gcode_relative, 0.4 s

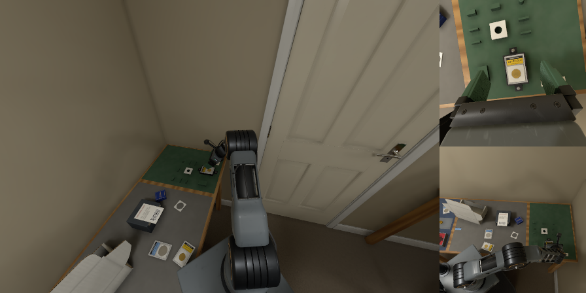R 610 -152 931, 45 46 -77, 72 -69 1, 94. Base. Camera 13 123 1600, 66 -39 -65, -51 -86 0

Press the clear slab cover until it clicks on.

M2
